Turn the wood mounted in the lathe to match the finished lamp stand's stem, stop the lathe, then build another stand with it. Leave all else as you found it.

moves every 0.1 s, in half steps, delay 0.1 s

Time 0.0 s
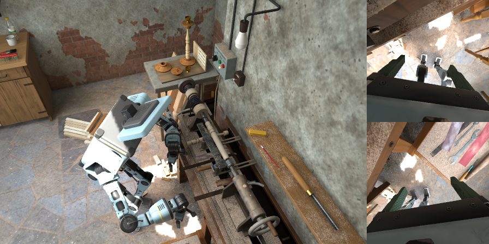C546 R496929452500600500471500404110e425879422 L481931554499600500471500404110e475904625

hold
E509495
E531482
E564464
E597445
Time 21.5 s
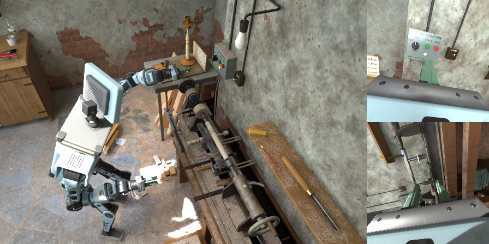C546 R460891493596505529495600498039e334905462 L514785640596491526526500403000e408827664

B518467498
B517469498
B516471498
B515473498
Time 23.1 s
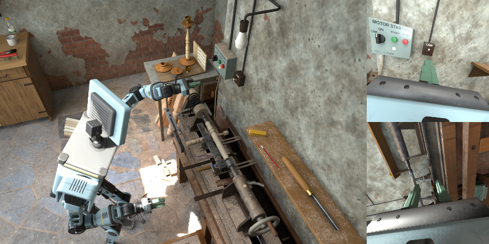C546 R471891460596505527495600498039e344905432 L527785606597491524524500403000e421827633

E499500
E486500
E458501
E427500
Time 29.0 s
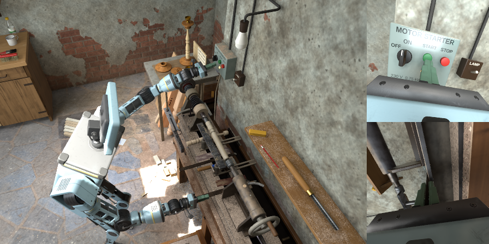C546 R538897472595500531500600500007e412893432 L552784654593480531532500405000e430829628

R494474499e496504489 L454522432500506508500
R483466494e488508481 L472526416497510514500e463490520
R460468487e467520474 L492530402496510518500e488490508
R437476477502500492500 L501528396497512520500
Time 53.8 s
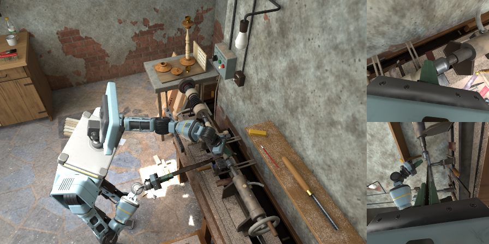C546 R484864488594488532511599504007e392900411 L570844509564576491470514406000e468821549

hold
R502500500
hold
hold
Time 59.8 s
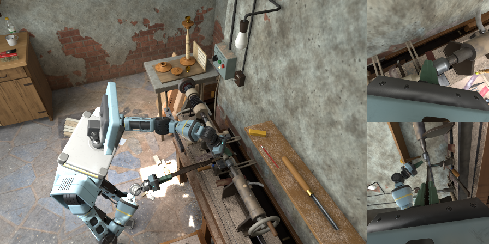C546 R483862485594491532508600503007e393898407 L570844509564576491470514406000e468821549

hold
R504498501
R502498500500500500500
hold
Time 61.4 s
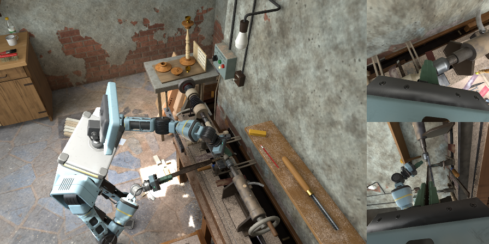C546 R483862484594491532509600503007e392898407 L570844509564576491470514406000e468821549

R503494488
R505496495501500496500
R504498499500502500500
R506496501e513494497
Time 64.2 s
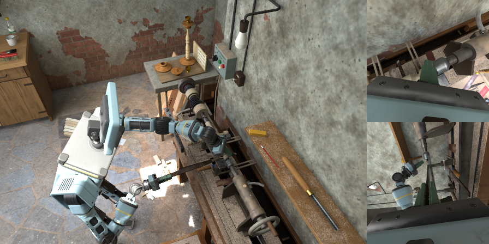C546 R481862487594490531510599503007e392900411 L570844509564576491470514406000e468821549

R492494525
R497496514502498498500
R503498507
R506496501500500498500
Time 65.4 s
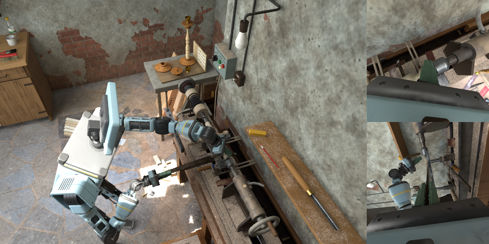C546 R481862492594491532509600503007e393901415 L570844509564576491470514406000e468821549

Re509496498
hold
hold
R504500501500500498500
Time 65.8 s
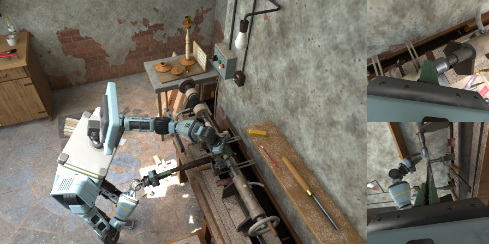C546 R481862492594490532509600503007e394900414 L570844509564576491470514406000e469821549

hold
hold
hold
R504500501
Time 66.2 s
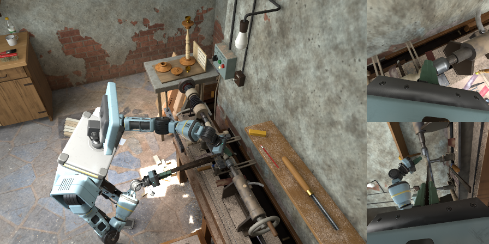C546 R482862492594490532509599503007e394900414 L570844509564576491470514406000e469821549

R504500501500500498500
hold
hold
hold
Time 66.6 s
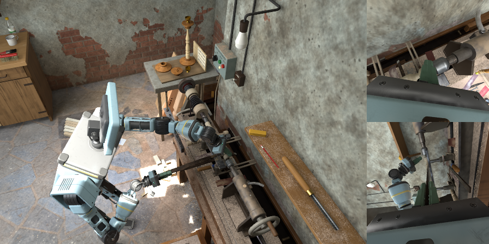C546 R482863492594490532510599504007e394900414 L570844509564576491470514406000e469821549

R504500501501500496500
R504500501
hold
R503498503
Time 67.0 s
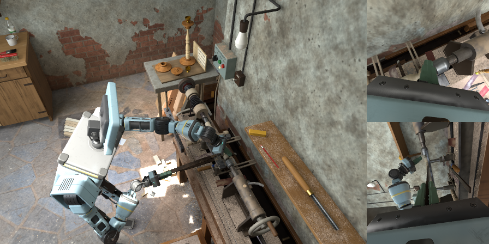C546 R482863492594489532510599504007e393900414 L570844509564576491470514406000e469821549

hold
R504500501
hold
hold
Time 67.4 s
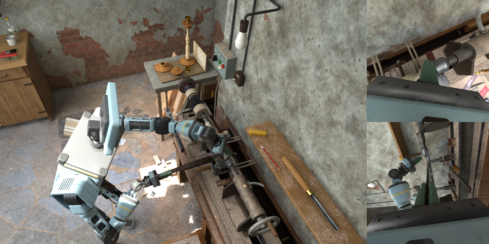C546 R482863492594489532510599504007e393901415 L570844509564576491470514406000e469821549

hold
R503500503
hold
hold
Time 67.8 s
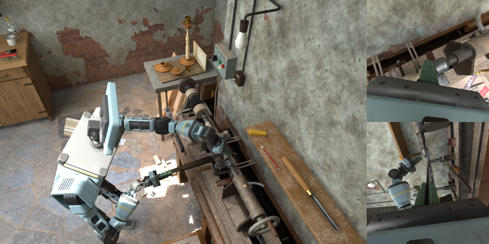C546 R482863492594489532511599504007e393901415 L569844509564576491470514406000e469821549

R504500501500500498500
hold
hold
R504500501
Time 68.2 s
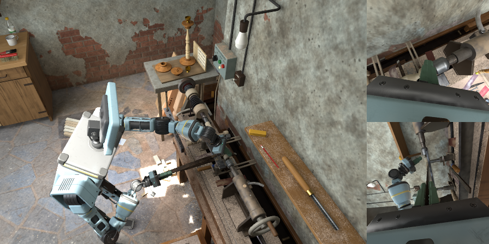C546 R482863492594489532511599504007e393901415 L569844509564576491470514406000e469821549

hold
R504500501500500498500
hold
hold
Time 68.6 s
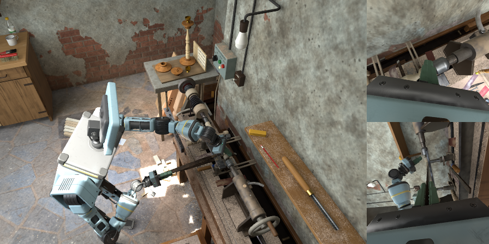C546 R482864492594488532511599504007e393901415 L569844509564576491470514406000e469821549

hold
R504500501501500496500
hold
hold
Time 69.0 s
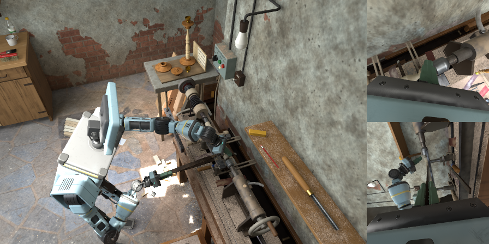C546 R483864492594488532512599504007e393901415 L570844509564576491470514406000e469821549

hold
hold
R502498500
hold
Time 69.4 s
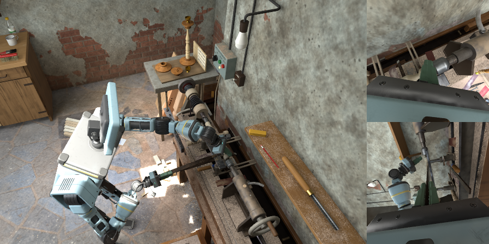C546 R483864492594488532512599504007e393901415 L570844509564576491470514406000e469821549

R502500500
R503502503
hold
R504500501500500498500
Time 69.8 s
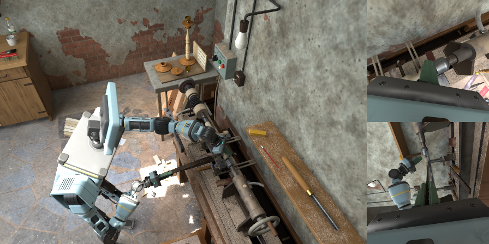C546 R483864493594487532512599505007e392901416 L570844509564576491470514406000e469821549

hold
hold
R504500501500500498500
hold
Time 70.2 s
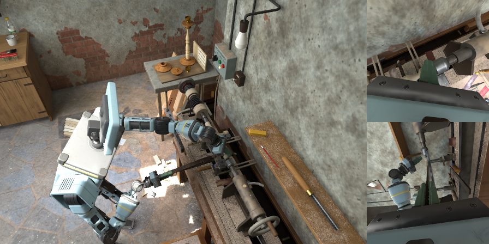C546 R483864493594487532512599505007e392901416 L570844509564576491470514406000e469821549

hold
R504498501500500498500
hold
R504500501
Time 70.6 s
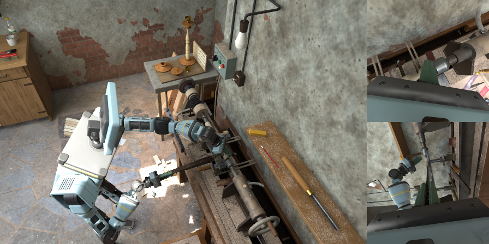C546 R483865493594486532513599505007e392901416 L570844509564576491470514406000e469821549

hold
hold
R503498503500500498500
hold
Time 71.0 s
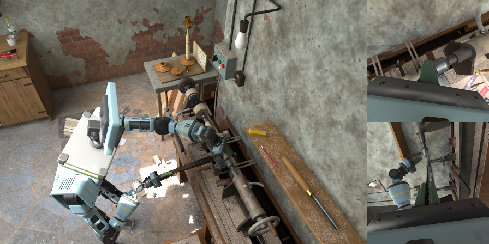C546 R483865493594486532513599505007e391902416 L570844509564576491470514406000e469821549

hold
R504498501
hold
hold
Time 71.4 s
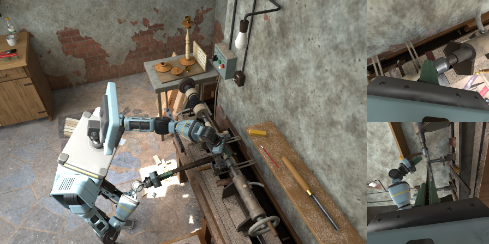C546 R483865493594486532513599505007e391902416 L570844509564576491470514406000e469821549

hold
R504500501
R504500501500500498500
hold
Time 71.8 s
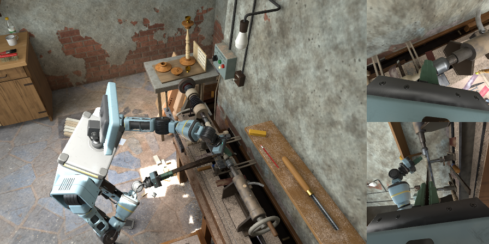C546 R483865493594486532513599505007e391902416 L570844509564576491470514406000e469821549

hold
hold
R504500501500500498500
hold
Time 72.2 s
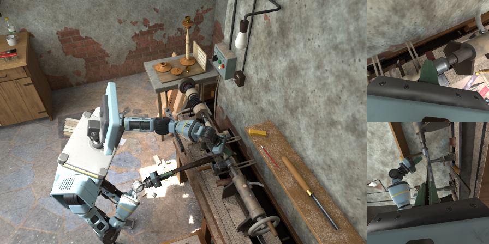C546 R484865493594486532514599505007e391902416 L570844509564576491470514406000e469821549

R502500500
hold
hold
R502500500500500498500
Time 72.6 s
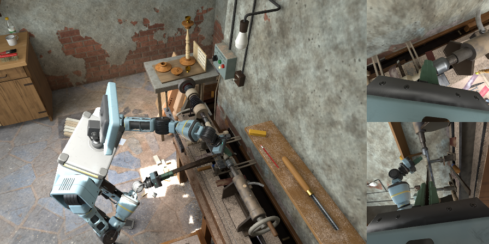C546 R484865493594485532514599505007e391902416 L570844509564576491470514406000e469821549

hold
R500500500
R490488498500500502500
R477474493499502506500
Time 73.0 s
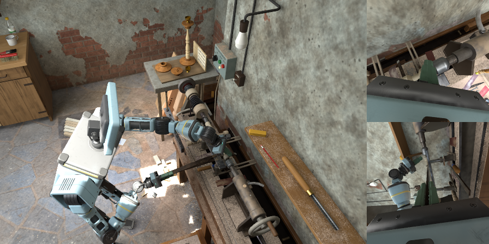C546 R484865493594485532514599505007e391902416 L570844509564576491470514406000e469821549

R475474494497500503500
R484484500500500498500
R492488508
R495492511
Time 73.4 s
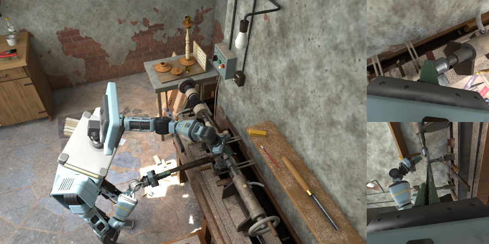C546 R479862492594490531509600503007e392901416 L570844509564576491470514406000e469821549

R498496508e506496501
R502498502500500498500e511494496
R506496499500500500500e510496500
R508498502e505498505
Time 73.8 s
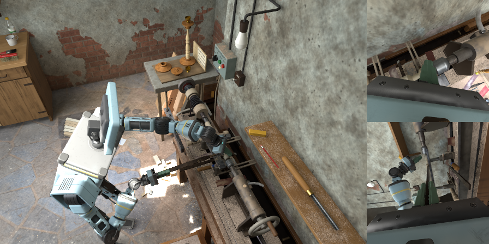C546 R479862494594491532508600503007e394901415 L570844509564576491470514406000e469821549

Re501500504
R506500501
hold
R504498501
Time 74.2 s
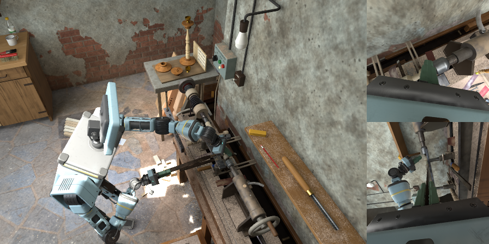C546 R481862494594491532509600503007e394901416 L570844509564576491470514406000e469821549

hold
R504500501
R504500501500500498500
hold
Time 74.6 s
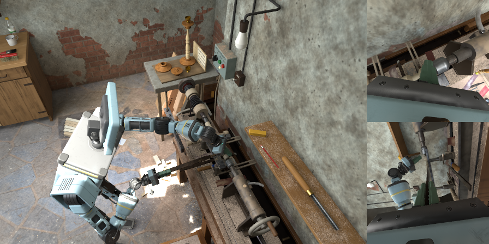C546 R481862494594491532509600503007e394901416 L570844509564576491470514406000e469821549

R504500501500500498500
hold
hold
R505500503
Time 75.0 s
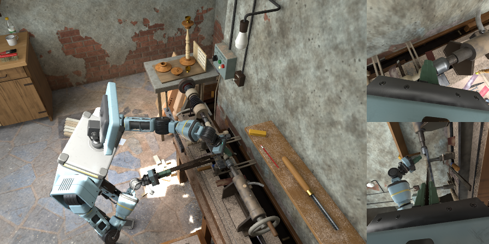C546 R481862494594490532509600503007e394901416 L570844509564576491470514406000e469821549

R505500503500500498500
hold
hold
hold
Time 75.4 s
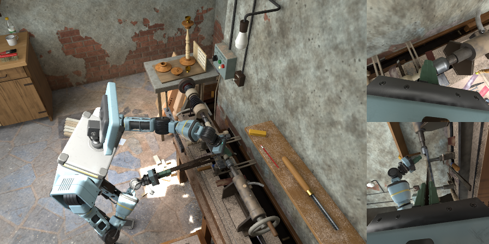C546 R481862494594490532509599504007e394901416 L569844509564576491470514406000e469821549

R506500501500500498500
hold
hold
hold
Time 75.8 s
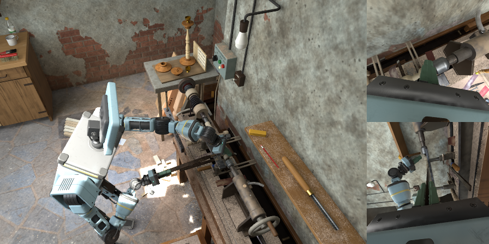C546 R481863494594490532510599504007e393901416 L569844509564576491470514406000e469821549

R506500501
R506500501500500498500
hold
hold
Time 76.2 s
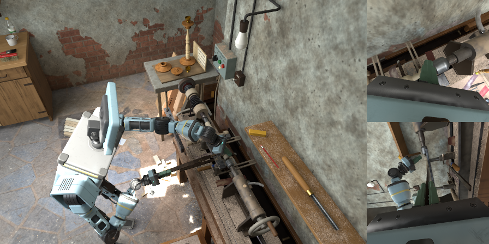C546 R481863494594489532510599504007e393901416 L569844509564576491470514406000e469821549

hold
R506500501
R506500501500500498500
hold
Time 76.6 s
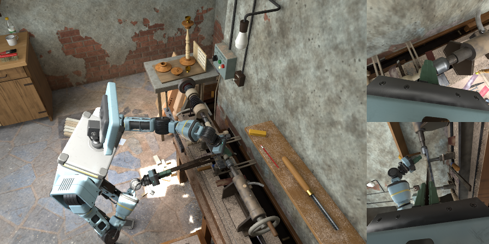C546 R481863494594489532510599504007e393901416 L569844509564576491470514406000e469821549

R506500501500500498500
hold
hold
hold
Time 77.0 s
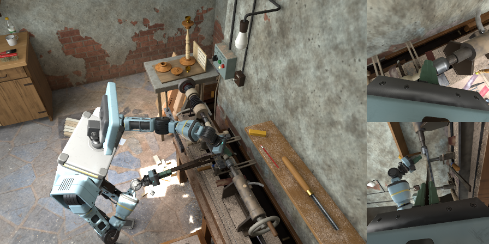C546 R481863494594489532511599504007e393901416 L569844509564576491470514406000e469821549

hold
R505500503
hold
R506500501500500498500
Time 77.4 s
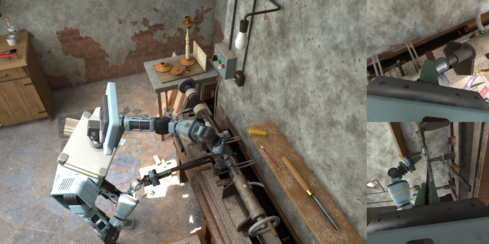C546 R481863494594489532511599504007e393901417 L569844509564576491470514406000e469821549

hold
hold
hold
hold
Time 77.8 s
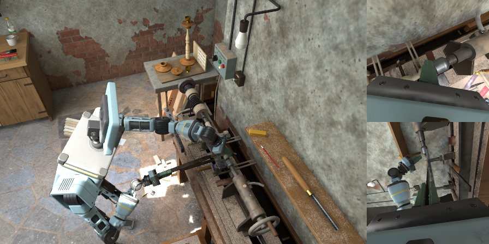C546 R482863494594488532511599504007e393901416 L569844509564576491470514406000e469821549

hold
hold
hold
R505500503
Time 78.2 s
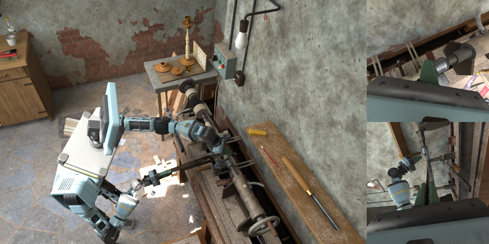C546 R482864494594488532511599504007e393901416 L570844509564576491470514406000e469821549

R505500503500500498500
hold
hold
hold
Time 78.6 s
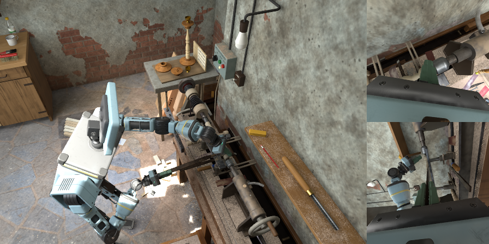C546 R482864494594488532511599504007e393901417 L569844509564576491470514406000e469821549

R504500501500500498500
R504502501
hold
hold
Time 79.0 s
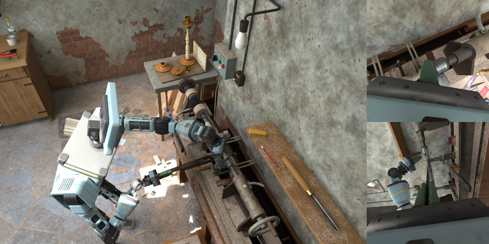C546 R482864494594488532512599504007e393901417 L570844509564576491470514406000e469821549

R504500501
R503500503500500498500
R503500503
hold
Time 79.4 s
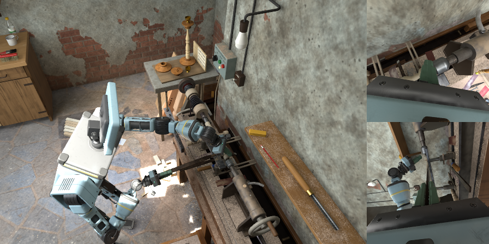C546 R482864494594487532512599505007e392901417 L570844509564576491470514406000e469821549

R504500501500500498500
hold
hold
R504500501
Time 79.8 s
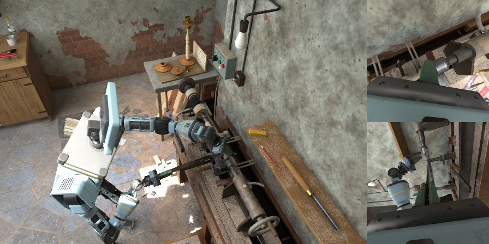C546 R482864494594487532512599505007e392902417 L570844509564576491470514406000e469821549

hold
hold
R503500503
hold
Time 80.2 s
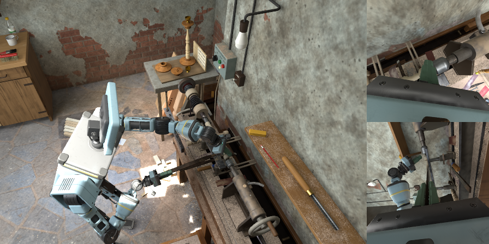C546 R482864494594487532512599505007e392902417 L569844509564576491470514406000e469821549

R504500501500500498500
R504500501
hold
hold
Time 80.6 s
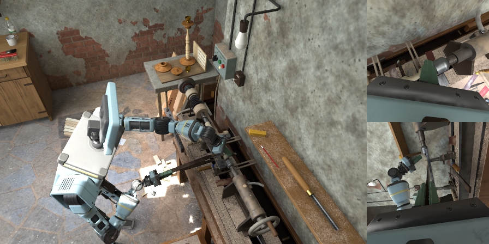C546 R483865495594486532513599505007e392902417 L570844509564576491470514406000e469821549

hold
hold
hold
hold
